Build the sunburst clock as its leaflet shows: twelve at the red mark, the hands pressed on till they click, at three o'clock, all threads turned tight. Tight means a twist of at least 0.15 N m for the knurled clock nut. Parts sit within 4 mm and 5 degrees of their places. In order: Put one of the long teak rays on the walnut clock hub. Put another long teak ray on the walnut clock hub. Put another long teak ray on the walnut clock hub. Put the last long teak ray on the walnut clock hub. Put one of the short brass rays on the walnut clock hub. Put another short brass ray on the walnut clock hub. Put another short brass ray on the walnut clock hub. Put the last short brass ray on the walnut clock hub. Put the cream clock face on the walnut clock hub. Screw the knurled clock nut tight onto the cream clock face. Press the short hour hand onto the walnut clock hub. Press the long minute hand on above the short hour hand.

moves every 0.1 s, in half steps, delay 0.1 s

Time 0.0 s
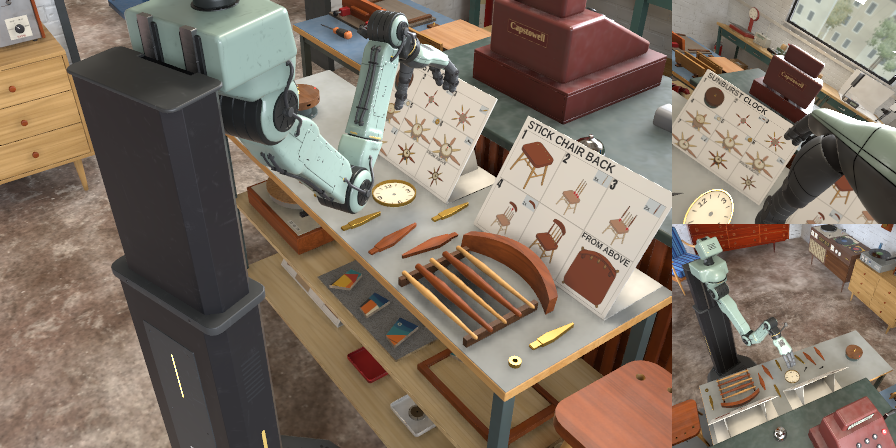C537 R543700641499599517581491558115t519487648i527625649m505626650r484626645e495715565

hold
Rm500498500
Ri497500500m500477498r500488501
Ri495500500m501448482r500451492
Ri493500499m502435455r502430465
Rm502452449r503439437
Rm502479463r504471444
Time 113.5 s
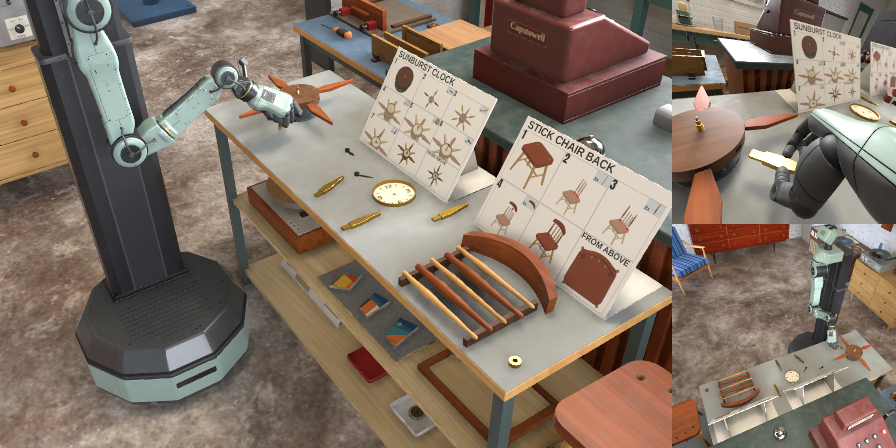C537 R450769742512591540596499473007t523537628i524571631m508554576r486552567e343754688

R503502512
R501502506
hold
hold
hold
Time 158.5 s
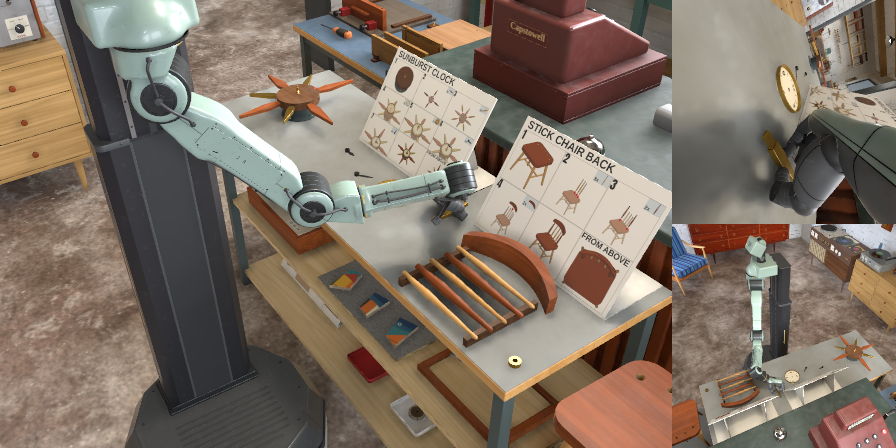C537 R564781629543586529446499584007t522537629i524575630m508552589r487548579e475729575

Rt500501500i499500500
Rt500502498i500497498m500500499r500500499
Rt501507496i501493496m500500496r500500496
Rt501510495i502489495
R500498500m500500496r500500496
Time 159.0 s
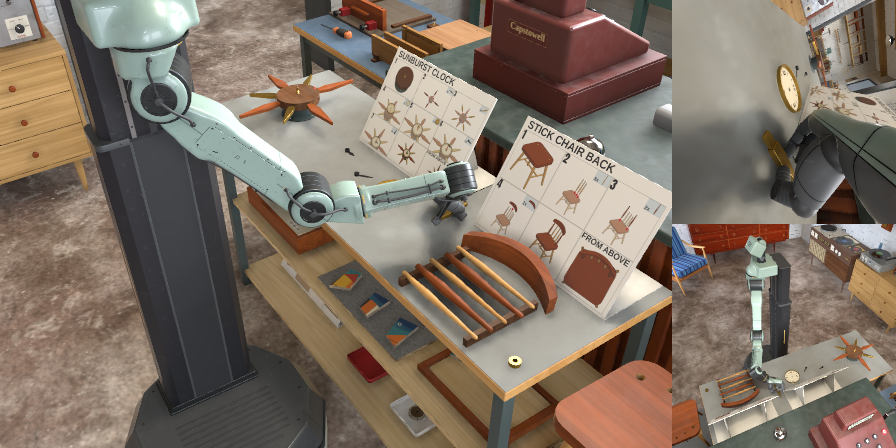C537 R564781629543586529446499584005t522539627i524573629m508552587r487549577e475729575

R500488500t501510496i502490496m500500496r500500497
R500474500t501509497i501491497m500500496r500500497
R500462500t501505499i501495499m500500496r500500497
R500466500t501503499i501496499m500500496r500501497
R500482500m500500496r500501497
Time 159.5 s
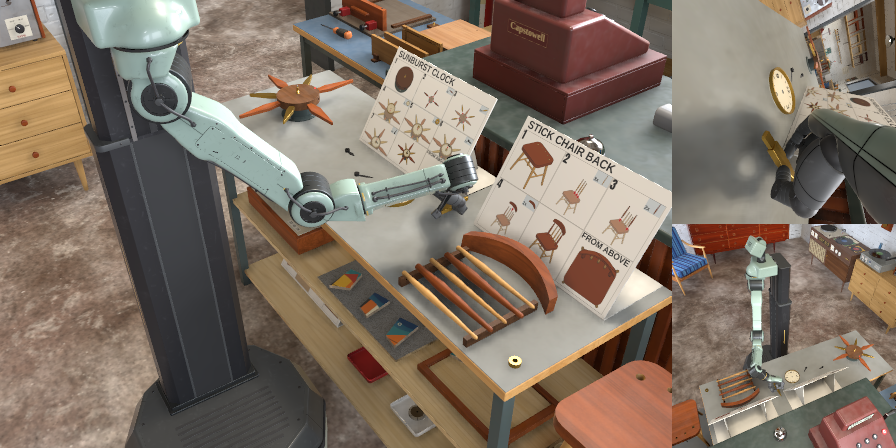C537 R564775629543586529446499584005t522539628i524573630m508553580r487549572e475729575

Rm500500497r500501497
Rm500501497
Rt500506498i500494498r500501498
R494476501500502500500
R483434504500504500500
R466418512500508500500r499501499
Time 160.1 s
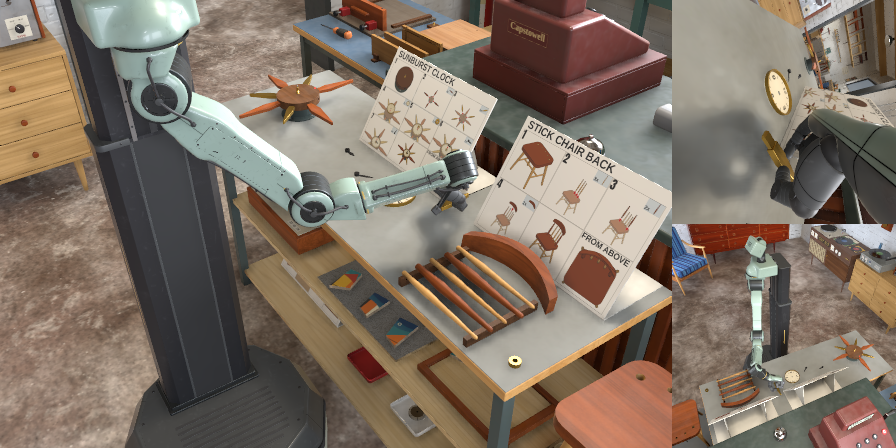C537 R563770629543586528447499585006t522538628i524572630m508554576r487551568e474730575

R448436518500512500500t501506498i501494497
R439464519500514502500t501508497i501492496
R450484516500512502500t502509497i502491496
R466498512t502511496i502490495
R485502504502502500500t502510497i502491496m500501500
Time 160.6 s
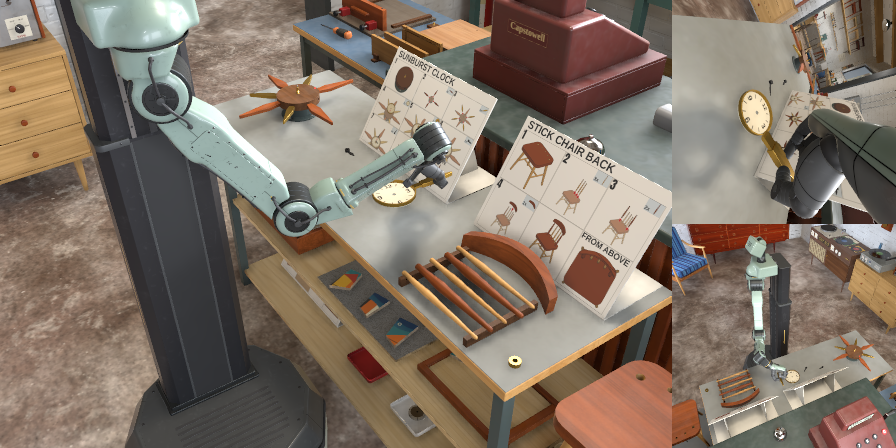C537 R550758633546586523456499590005t522539628i524572630m508554576r486551567e463738577

Rt501508497i501492496
Rt501505498i501495498
hold
B498500500
B492500500
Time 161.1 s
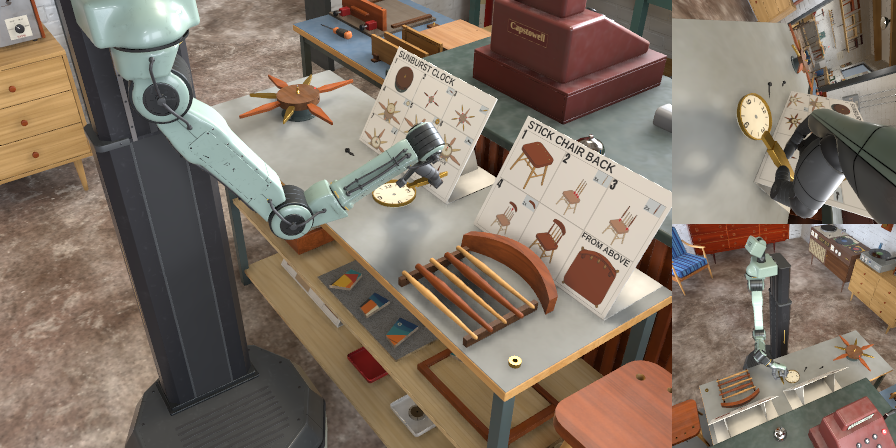C537 R550758633546586524456498590006t523538629i524572630m508554576r486551567e463738577

B483500500
B474500500
B465500501
B458500501
B451500501
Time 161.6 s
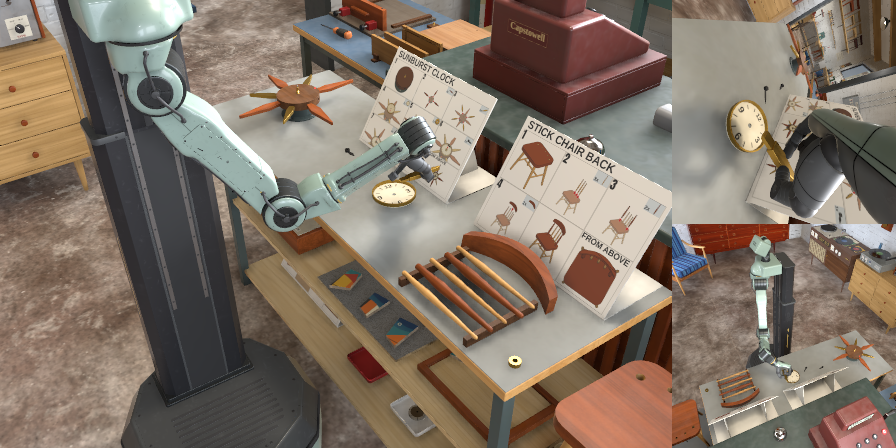C537 R543758645546586524456498590006t523538629i525572630m508554576r486551567e455738590

B446500501
B443500501
B441500501
B440500501
B441500501
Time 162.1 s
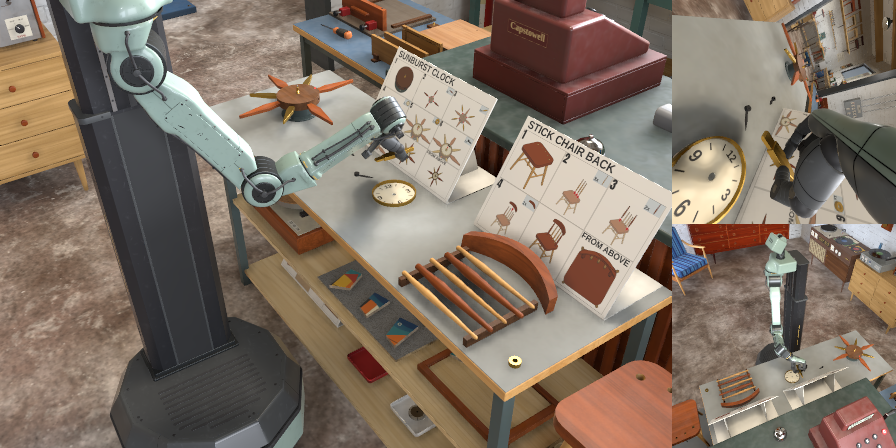C537 R528758672546586524456498590006t523538629i525572630m508554576r486551567e439738618

B443500501
B447500500
B453500500
B460500501
B468500501
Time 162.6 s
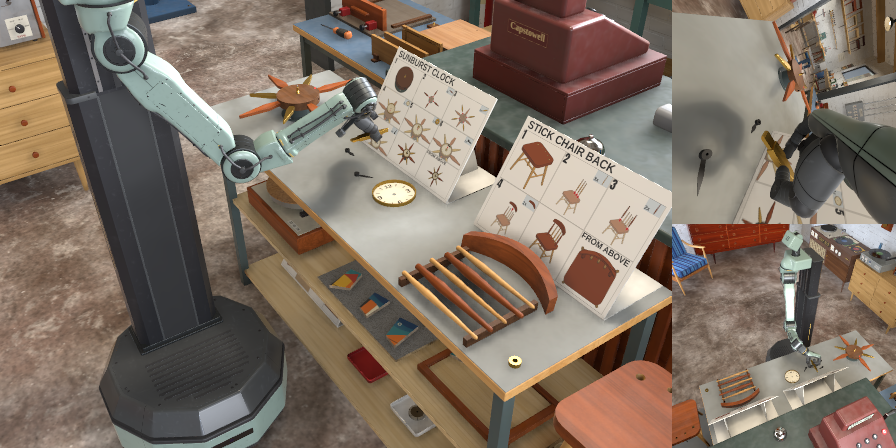C537 R513758698546586524456499590006t523538629i525572630m508554576r486551567e426738642

B477500500
B486500500
B494500500
hold
hold
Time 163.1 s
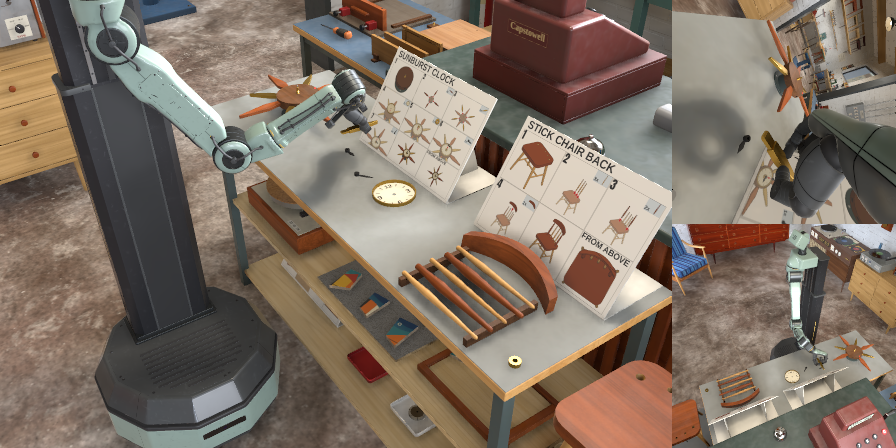C537 R508758706546586524456499590006t523538629i525572630m508554576r486551567e422738648

hold
hold
R464500530500516500500
R433500559500530500500
R428498580500534500500t501506498i501493497
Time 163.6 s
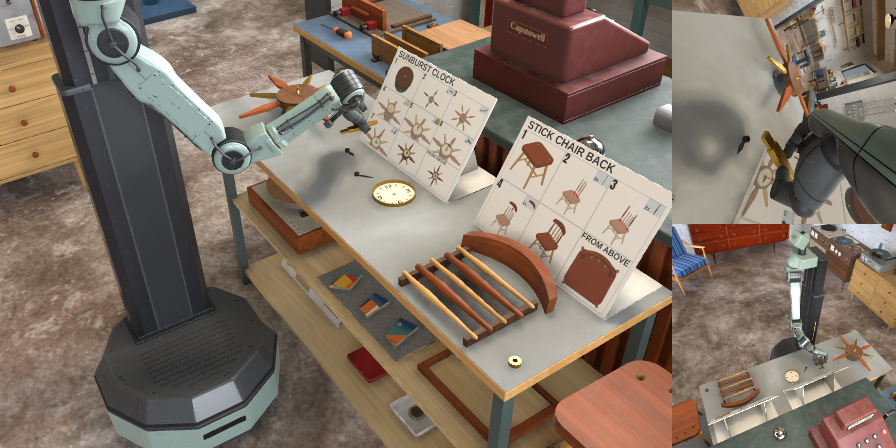C537 R506758708546586522460498592006t523538629i525572630m508554576r486551567e419740649

R446496588500534500500t501508497i501492496
R465500597500534500500t501509496i501491495
R480502602500534500500t501510496i501490495
R490502608500530498500t501512495i502489494
R498502606500528498500
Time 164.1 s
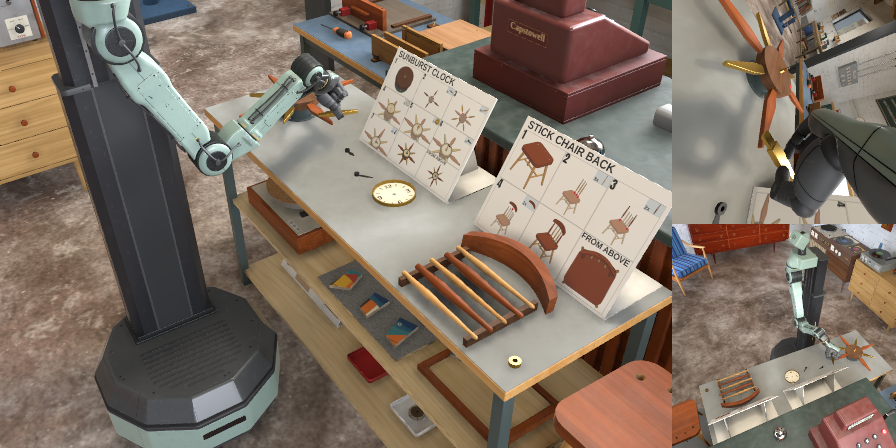C537 R493758731550586505492499600006t523538628i524572630m508554576r486551567e405745659

R508504606502526498500
R516506603502524498500
R519510595502522500500
R518514585502518500500
R507522561500512498500
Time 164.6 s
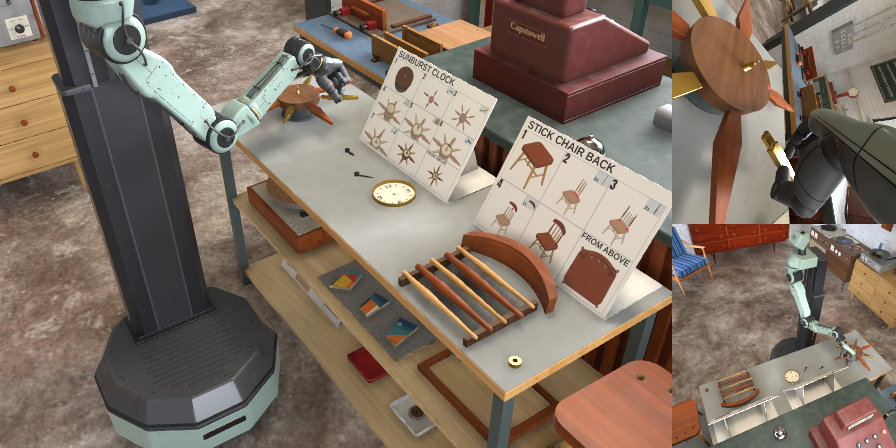C537 R495760759550586492517499599005t522539628i524572630m508554576r486551567e409738676

R496528536
R490528515502502498500
R489522505
R492516501t502510496i502490495
R496508500t501506498i501494497m500500499
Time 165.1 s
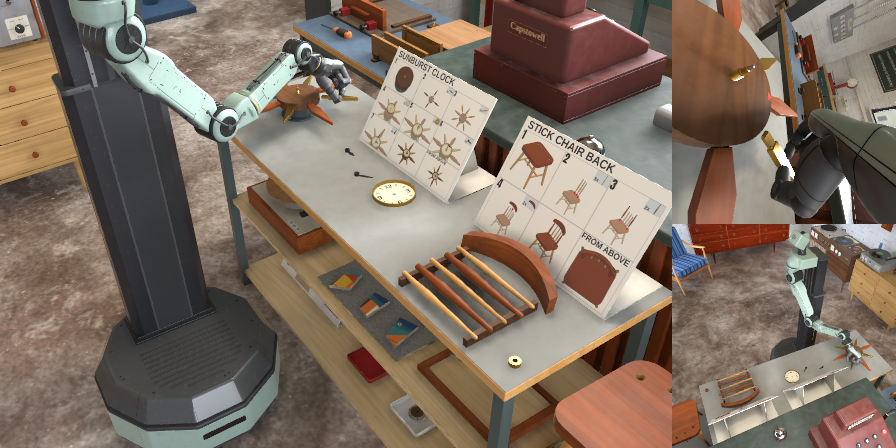C537 R495767768550586489524499597005t522539628i524572630m508554576r486551567e408735681

Rt501505499i501495498
hold
hold
Rm500500501
hold
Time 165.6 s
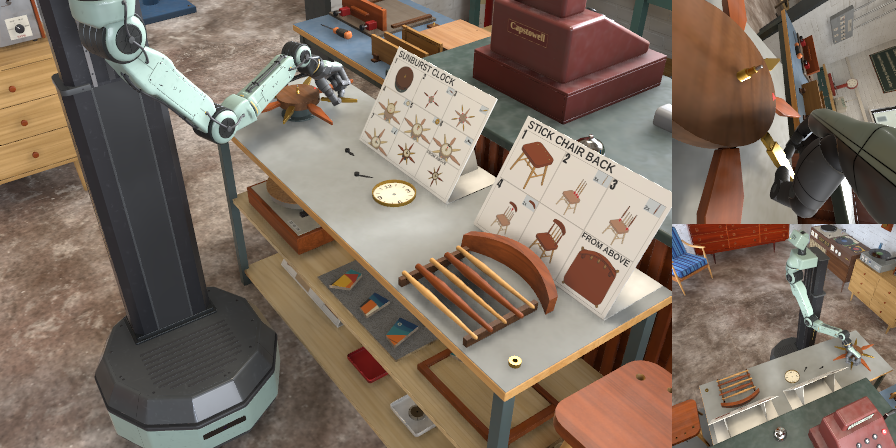C537 R494768768550586489523499597006t523538629i524572630m508554575r486551567e408736681

hold
R498500502
R494500501498502502500
R492498501496504502500
R494498503
R494500501
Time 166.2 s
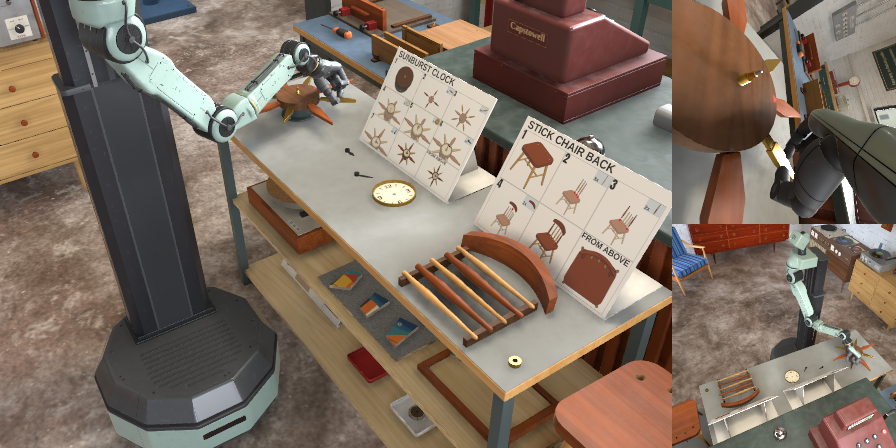C537 R493768769549586487525501597006t523538629i524572630m508554576r486551567e407735682

R494500499
R496500500
R496500502
R496500502
R496500502
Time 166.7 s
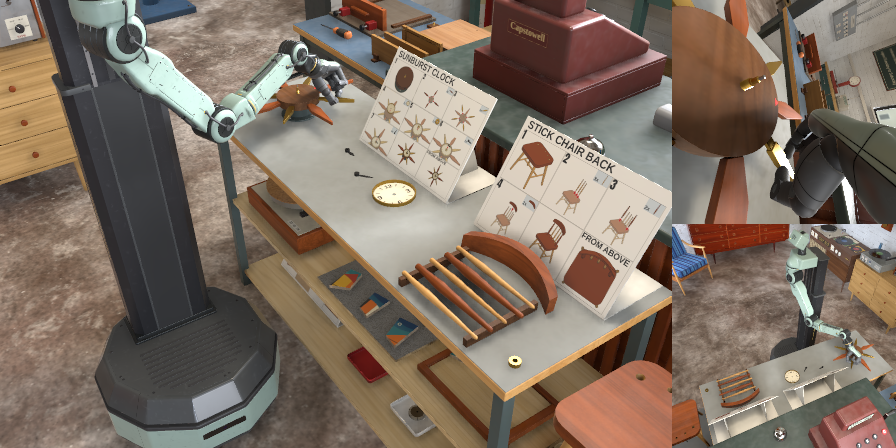C537 R492768769549586487525501597006t523538629i524572630m508554576r486551567e407736682

R494498501
R492498501
R492500501
R490500503
R490500503
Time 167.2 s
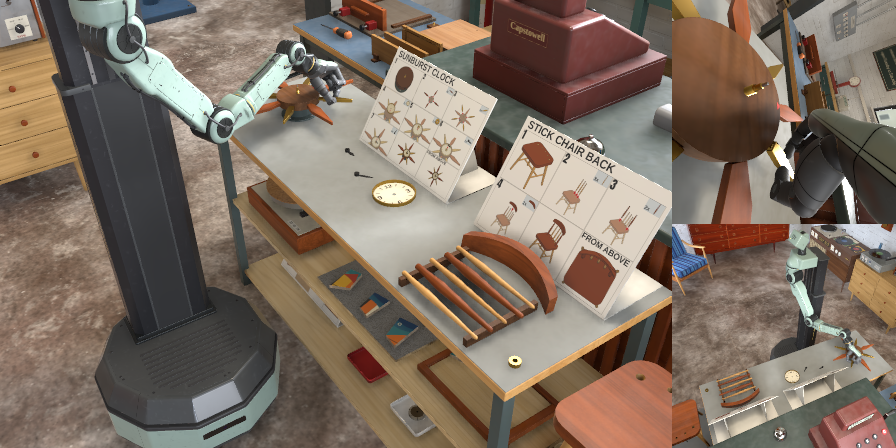C537 R490768769549586487525501597006t523538629i524572630m508554576r486551567e405736682

R490500503
R490500503
R490498503
R490500501
R492500501
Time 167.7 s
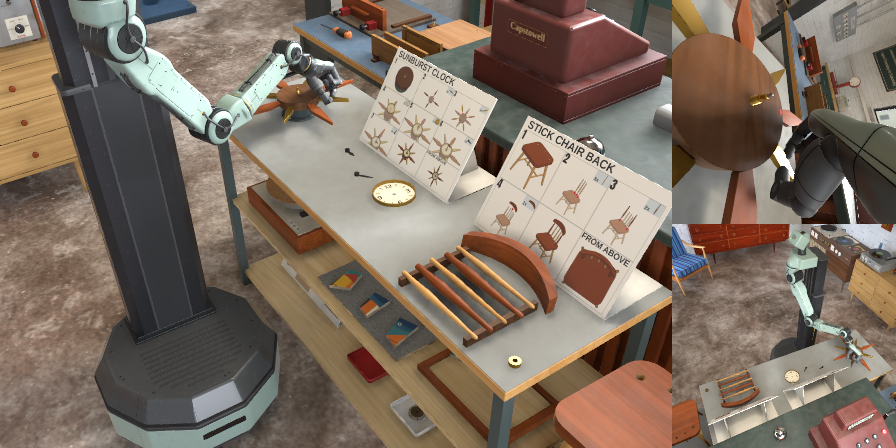C537 R487768770549586487525501597006t522538629i524572630m508554576r486551567e404737681

R494500501
Rt501507496i501494497
Rt501509496i501492497
R498498500t502510495i502491496
R500500500t502511495i502490495
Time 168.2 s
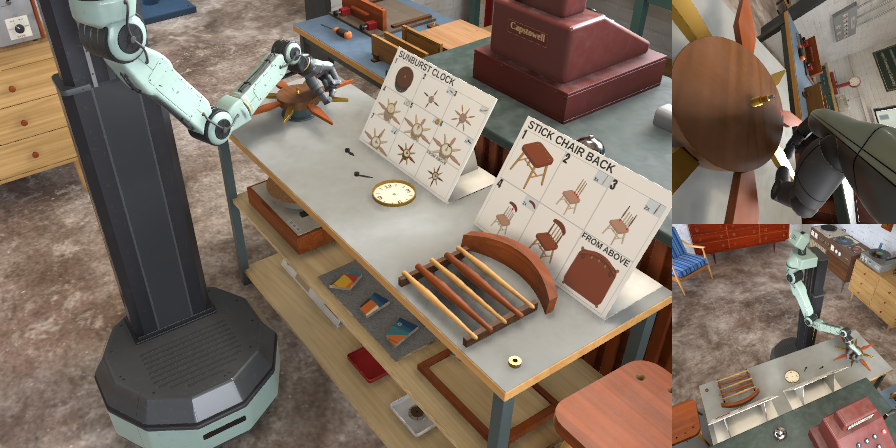C537 R487768770549586487525501597006t522538629i524572631m508554576r486551567e404737681

hold
R498500502t502512495i502489495
hold
hold
Rt502511495i502490495
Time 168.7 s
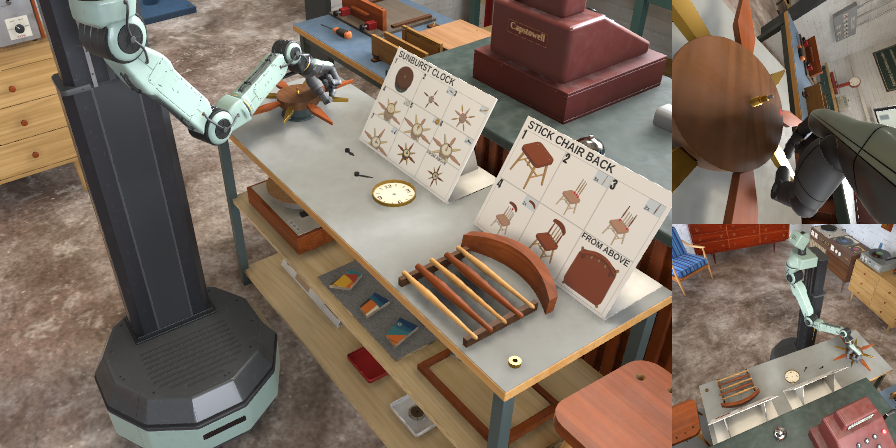C537 R487768770549586487525501597005t522539629i525572631m508554576r486551567e404737681

Rt501505498i501495498
Rt500499500i499500500
Ri499500500
Ri500501500
Rt500500499
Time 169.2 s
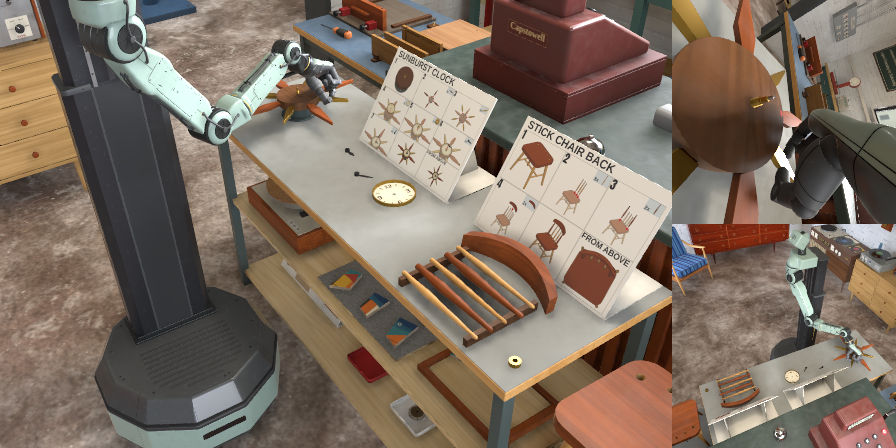C537 R487768770549586487525501597008t522537629i524573631m508554576r486551567e404737682

Rt500499499i500502499
Rt500495500i499506499m500500501r500499501
Rt501492502i499509499m500499506r500498506
Rt501495500i499506500m500498509r500499507
Rt500499499m500498509r501500508
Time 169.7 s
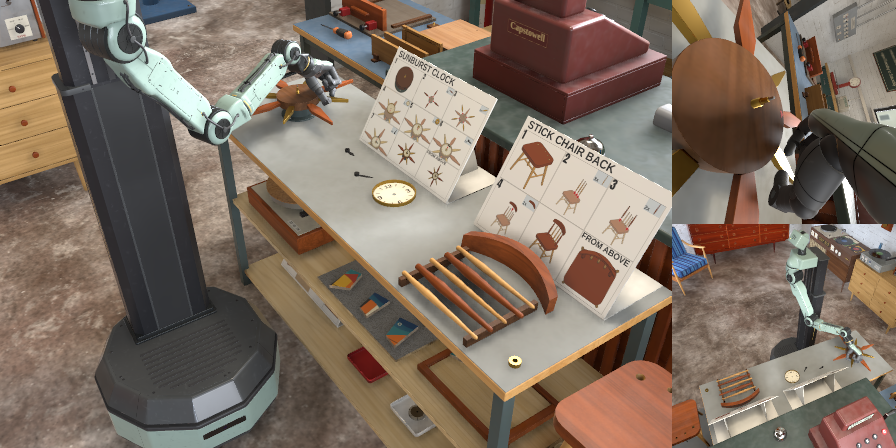C537 R486768770549586487525501597018t522530630i523581630m508553581r486550572e404737682

Rt500502499m499500507r501499506
Rm499500505r501498505
Rr500499503
Rr500500502
hold
R500484496
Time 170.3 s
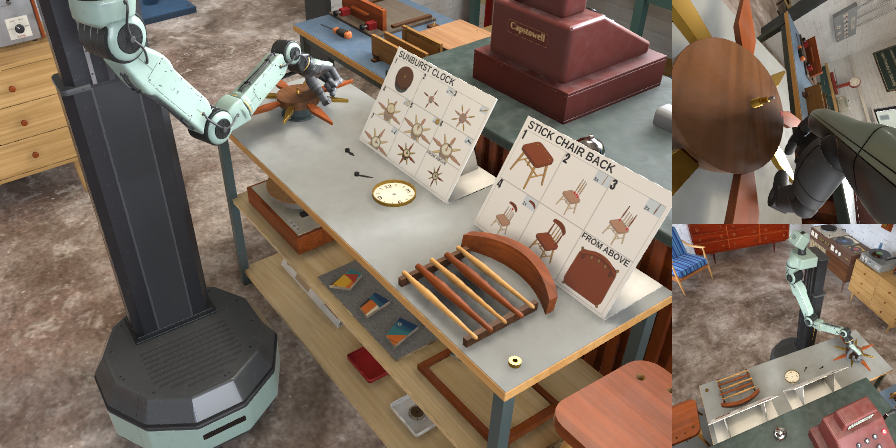C537 R487768770549586487525501597016t522532629i523581631m507552589r487548579e404737682

R503460490502498500500
R512456467501496506500t500503500i500496500
R524472434503494512500t500504500i500495500
R532486411504492515500t500504500i500495500
R536494399504490517500t500503500
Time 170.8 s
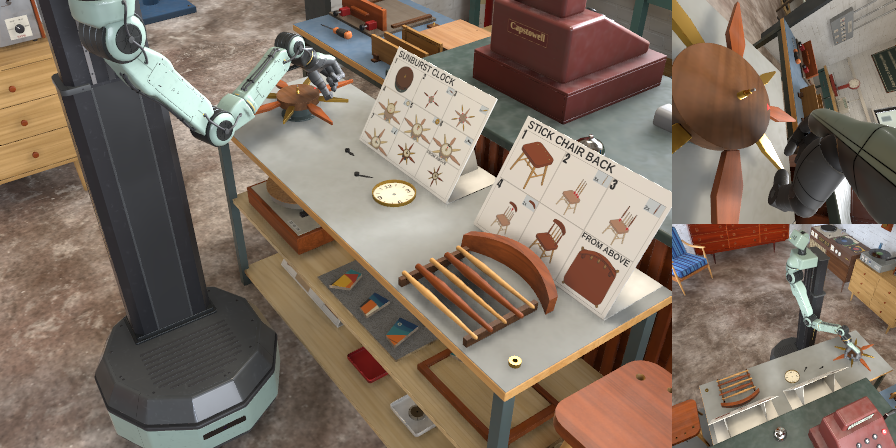C537 R489760763546588489522500598013t522534629i523579631m507552589r487549580e407737678

R536496395502490518500t500501500i500499500
R536498395502490518500t500500499i501496499m500500499r500500499
R536496399502490518500t500498500i500499500m500500501r500499500
R533496405502492518500t500500499i500498499m500500501
R526498429502494514500t500501500i500501500r500500501
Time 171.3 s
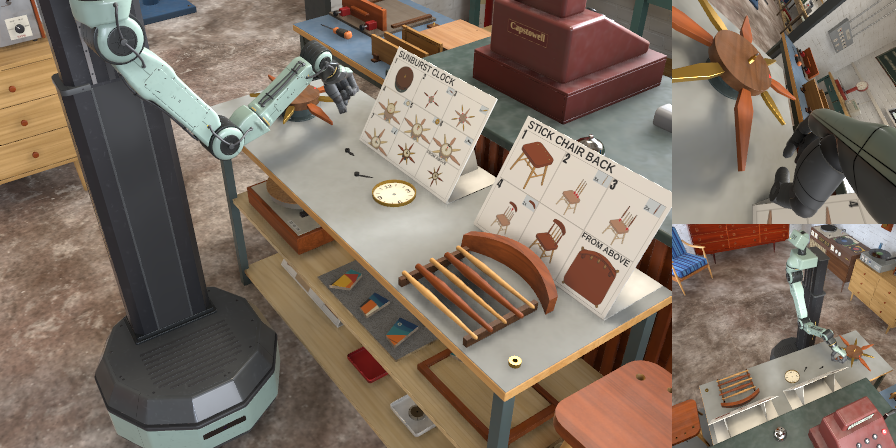C537 R498759736533594497512499599008t522536628i524575630m507552589r487549579e414739665

R514500461
R506498487
R500498496
hold
hold
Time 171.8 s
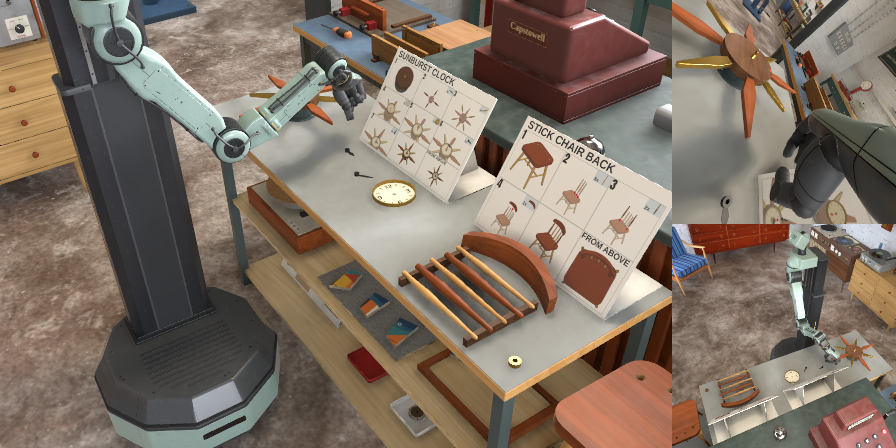C537 R502759726527596499510499600008t522537628i524576630m507552590r487548580e418738661

hold
B505500500
B517500502
B530500504
B538500505
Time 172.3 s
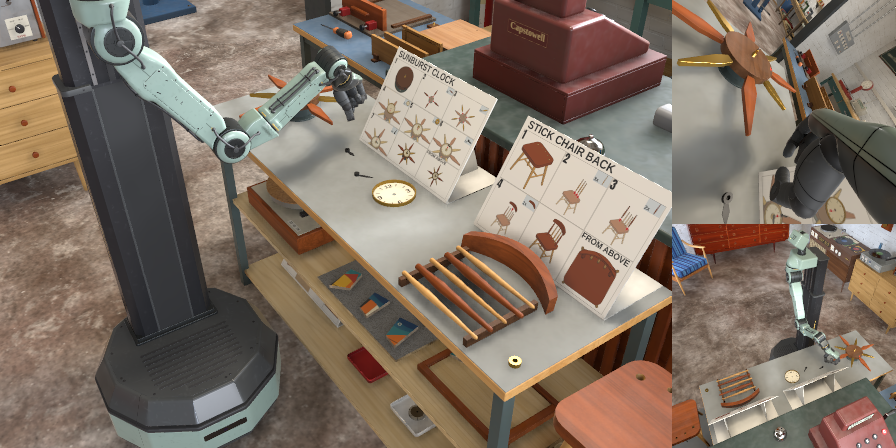C537 R503759723527596498509500600008t522537628i524576630m507552590r487548580e422738655

B539500505
B532500505
B518500503
hold
hold
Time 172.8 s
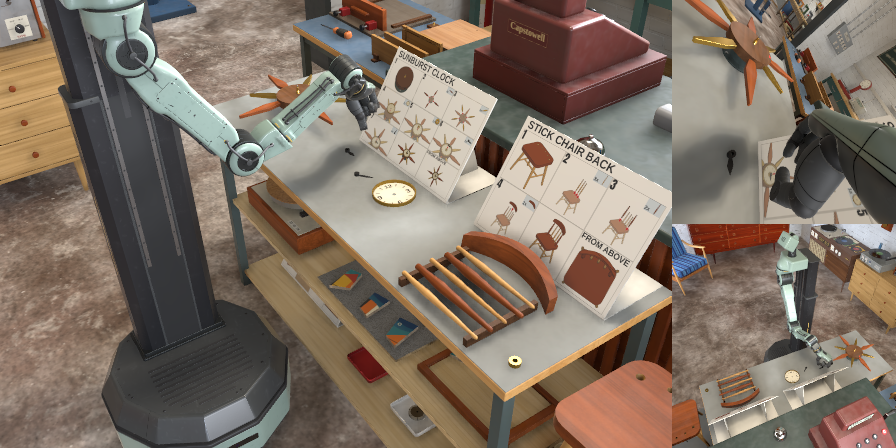C537 R511759710527596499508499600008t522537628i524576630m507552590r487548580e429738644

hold
hold
R503502492
R514510463501496506500
R526520433501492512500
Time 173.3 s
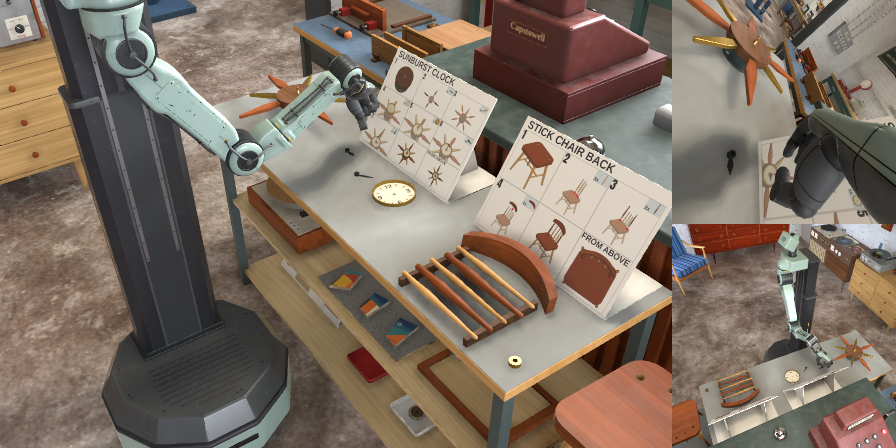C537 R511759710527596499508499600008t522537628i524576630m507552590r487548580e428738644

R534524415500492516500
R534524413500492516500
R534526415500492514500
R534524415500492514500
R532524415500492516500
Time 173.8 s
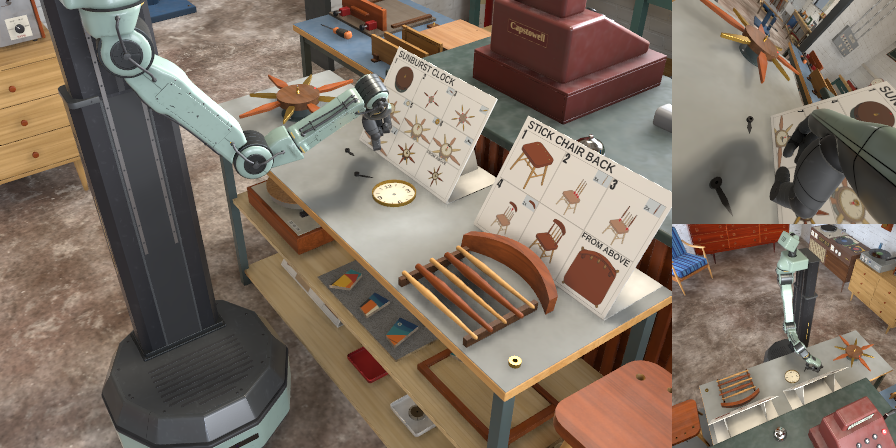C537 R520766687513599501500499600008t522537628i524576630m507552590r487548580e440733633

R532524417500492516500
R529522425499492512500
R525516438499494510500
R514510463
R506504485500500502500
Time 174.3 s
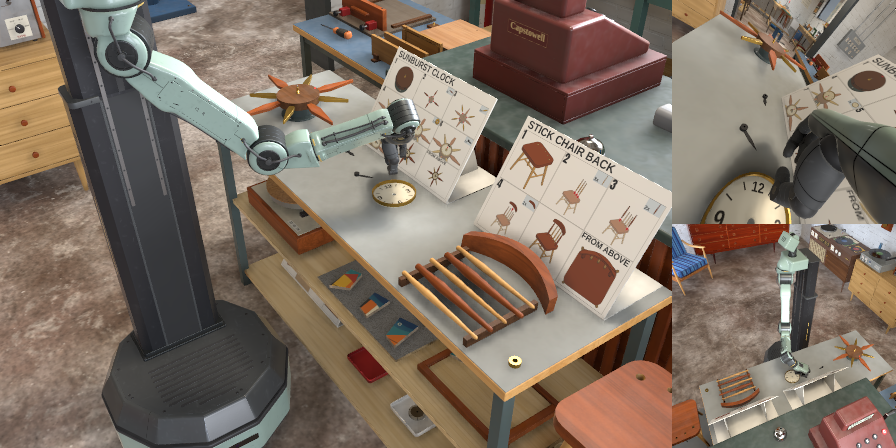C537 R527772668501600502493498600008t522537628i524576630m507552590r487548580e449726627

hold
hold
R500500500
hold
hold
hold
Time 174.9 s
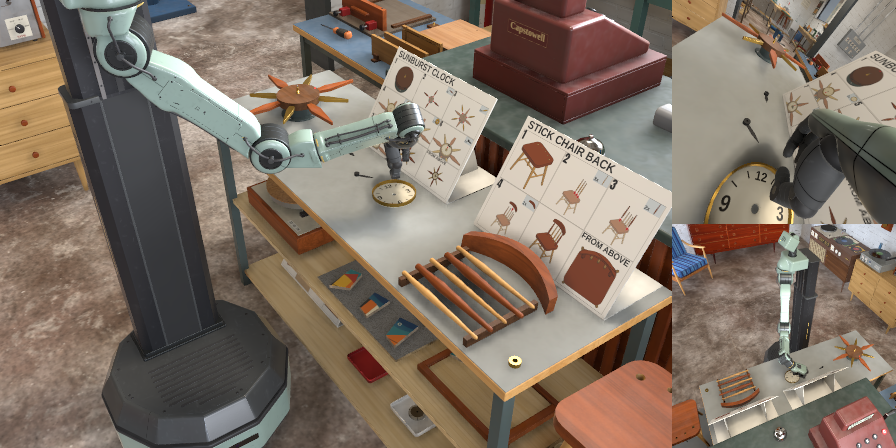C537 R528772666500600502493498600008t522537628i524576630m507552590r487548580e450726626

R498516502
R498532502498498500500
R496534502
R498526502500500500500
R500524500
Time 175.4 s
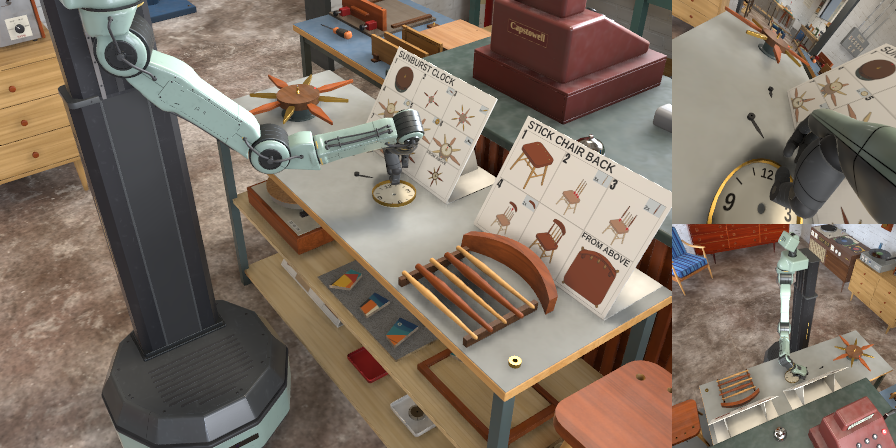C537 R527779666500600501492499600008t522537628i524576630m507552590r487548580e449726626

R500520500
R500512500
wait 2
Rt500501500i500499500
Rt500504500i500495500
hold
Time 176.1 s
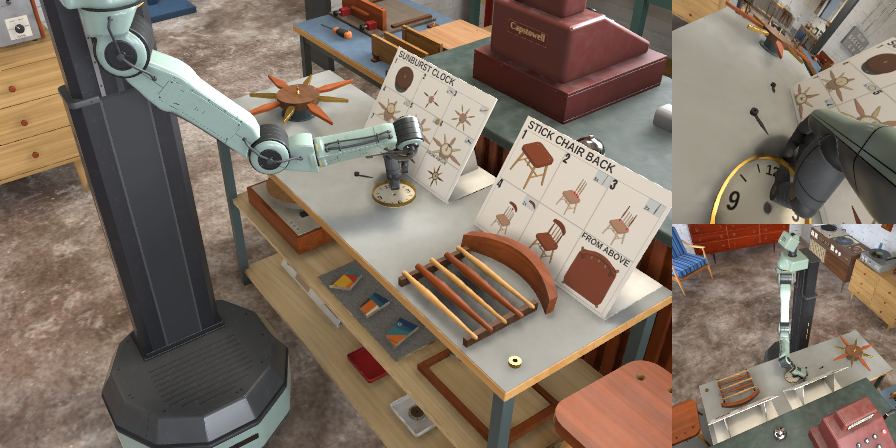C537 R527782666500600501492499600008t522537628i524576630m507552590r487548580e449726626

Ri500495500
Rt500502500i501495500
Rt500502500i501495500
Rt500503500i501495500
Rt500503500i500495500
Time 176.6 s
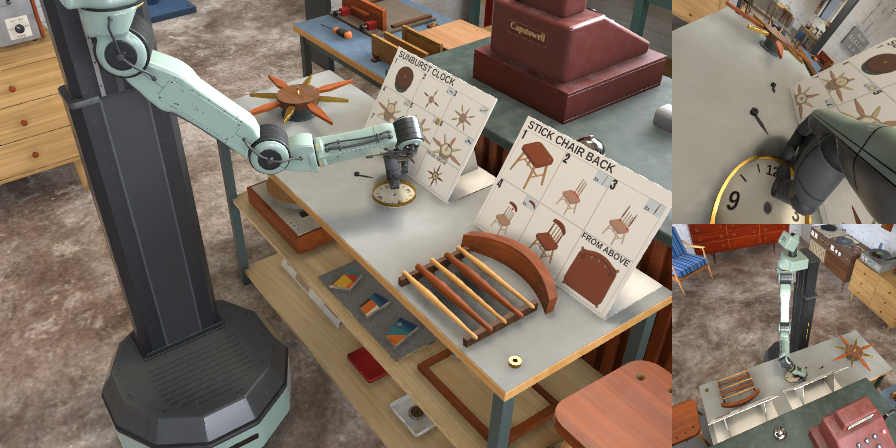C537 R527782666500600501492499600000t522541628i525568631m508552590r487548580e449726626

Rt500504500i500496500
Rt500504500i500497500
Rt500504500i500500499
Rt500502499i501497498r500500499
Rt501509495i502490494m500500497r500500497
Rt502515491i503483490m500499496r500500496
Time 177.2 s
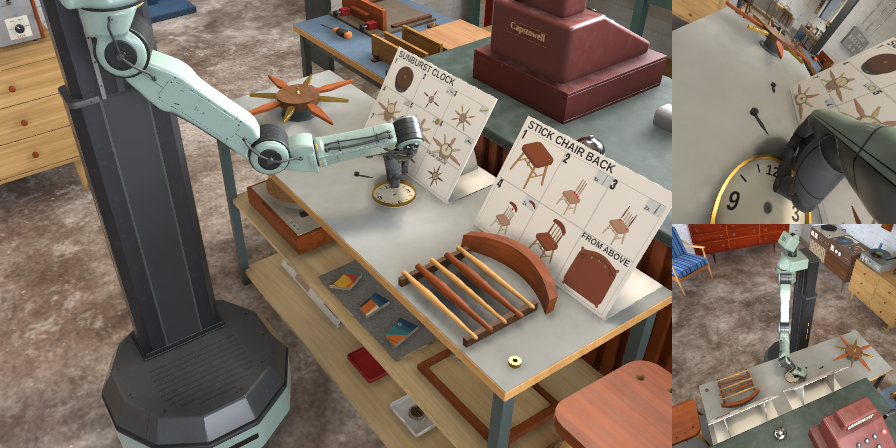C537 R527782666500600501492499600000t522546629i525564631m508552590r487548580e449726626

R500498500t503517489i504482488
R500488500t503518489i504482488m500500496r500500496
R500478500m501500496
R500468500r500500497
R498462500m500500496r500501497
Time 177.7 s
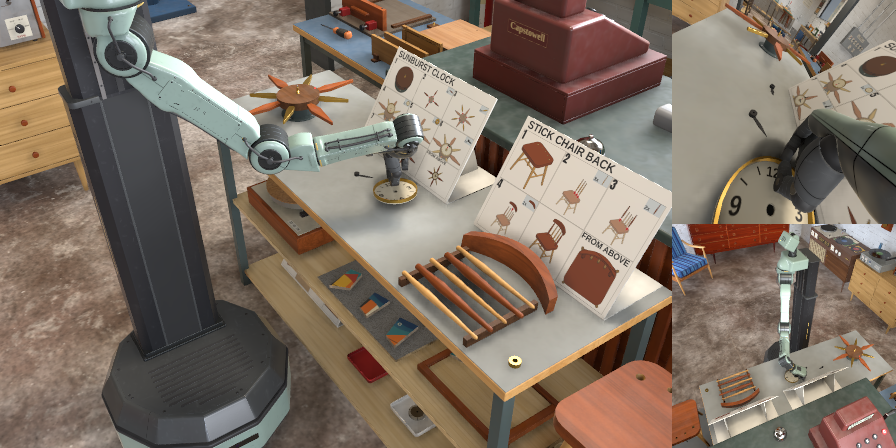C537 R527779666500600502492498600000t522547628i525562631m508552583r487549574e449726626

R500472500
Rm500500496r500501497
hold
Rm500501497r500501497
R498498504500502500500
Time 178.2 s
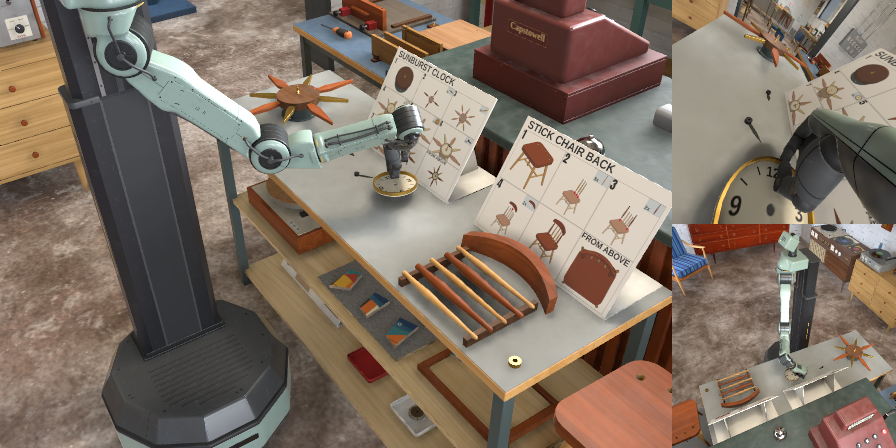C537 R527774666500600502492498600000t522547628i525562631m508552579r487550570e450726626

R487490529500516500500
R476482556500530500500m500502499r499501499
R470480569500534500500
R472478571502536500500
R472478569502536500500
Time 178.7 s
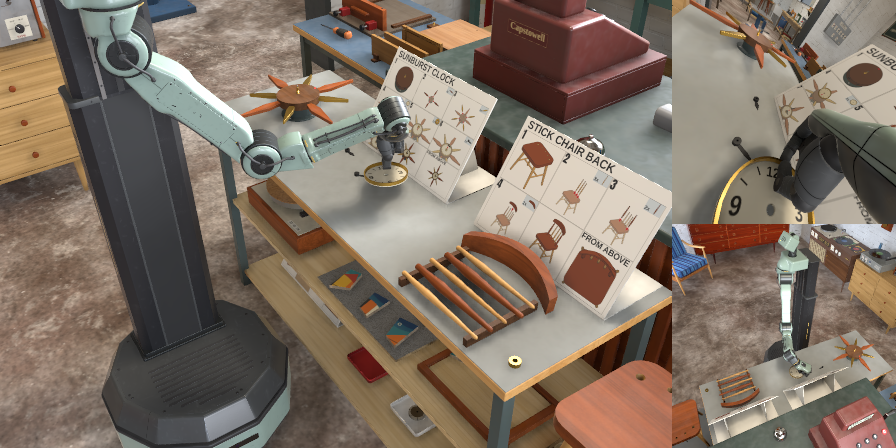C537 R522771679500600502514498599000t522547628i525562631m508554576r486551568e439734631

R472480567502536500500
R472480567502536500500
R472478569502536498500
R472478569502536498500
R470480569502536500500
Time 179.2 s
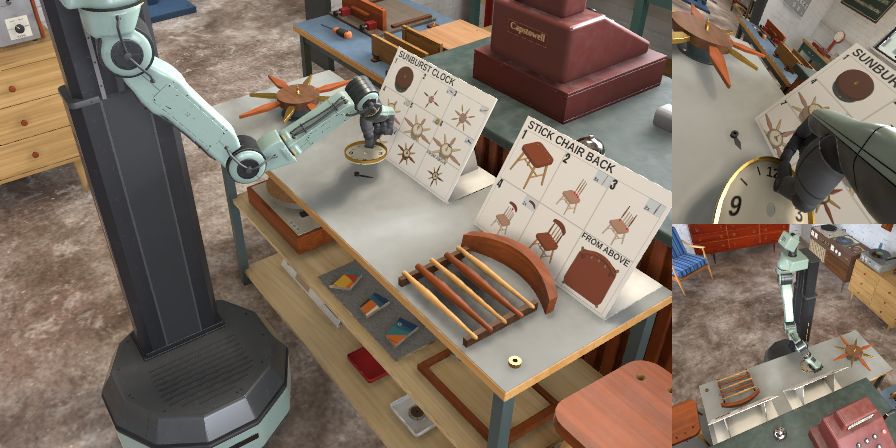C537 R514765697501600503547497588000t522547628i525562631m508554576r486551568e428740639

R472478569502536500500
R472480569502534498500
R472480567500534498500
R473480563500534500500
R478480554502528498500
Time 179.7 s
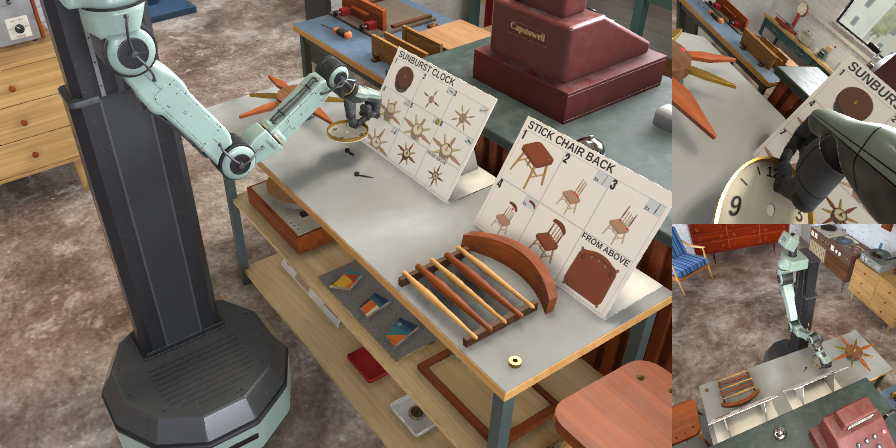C537 R507760714502600504572496569000t522547628i525562631m508554576r486551568e422741646

R483486542500520498500
R489492525500512500500
R495498509500506500500
R500500502
hold
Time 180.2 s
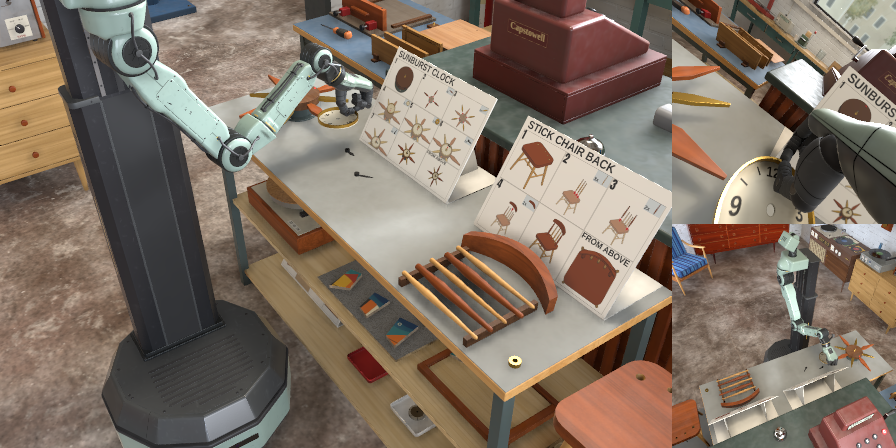C537 R503757724504600504583495556000t522547628i525562631m508554576r486551568e420740652

hold
hold
B497500501
B487500501
B474500501
B463500501
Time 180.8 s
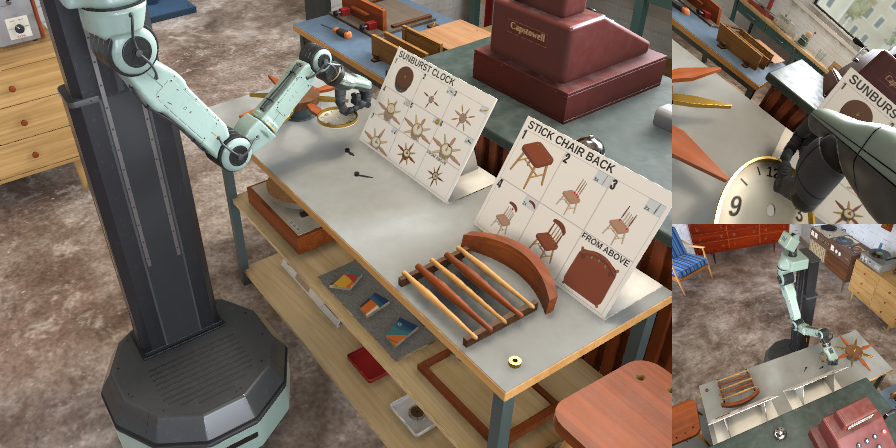C537 R502757727504600505583494556000t522547628i525562631m508554576r486551568e417740657

B455500502
B449500503
B448500503
B452500503
B460500502
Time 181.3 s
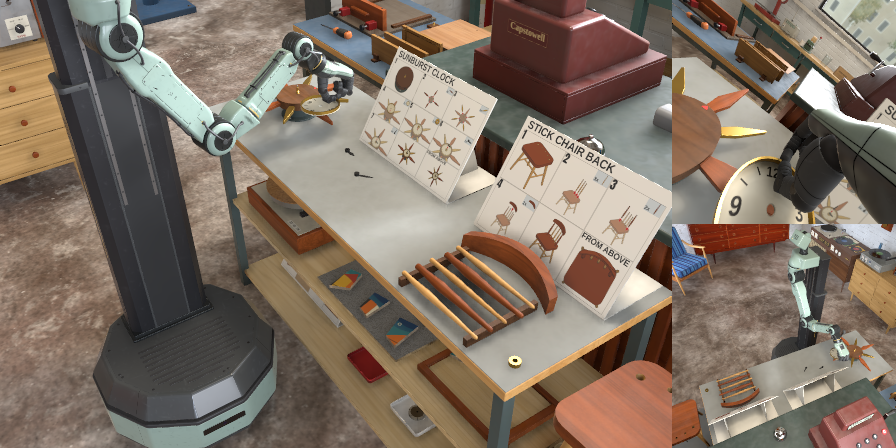C537 R487757751504600504582494557000t522547628i525562631m508554576r486551568e403740680

B470500502
B483500501
hold
hold
hold
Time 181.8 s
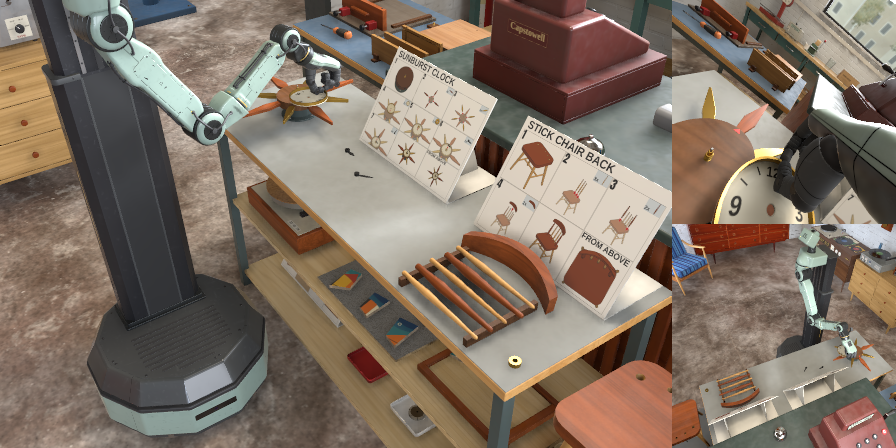C537 R481757761504600504582494557000t522547628i525562631m508554576r486551568e398740688

hold
hold
R489478525500514500500
R480460550500526500500
R475466562500530498500
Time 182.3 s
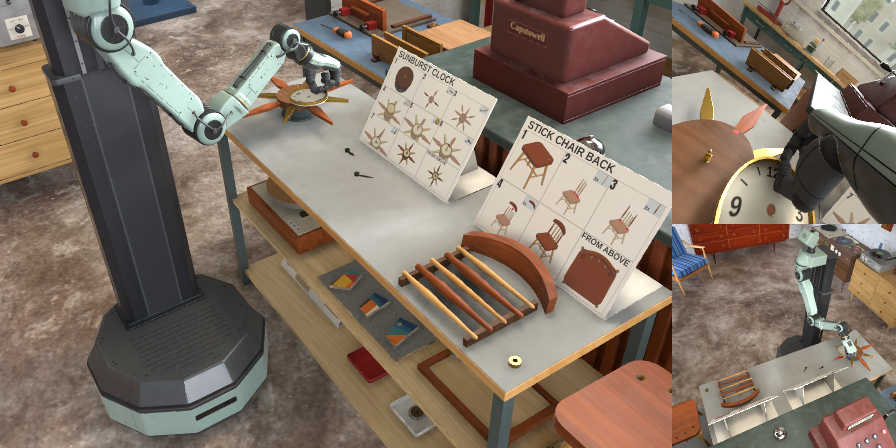C537 R479754764504600504586494551000t522547628i525562631m508554576r486551568e398738692

R475488562500530498500
R477498558500530500500
R480502550500526500500
R486512533500516498500
R492522515500508498500
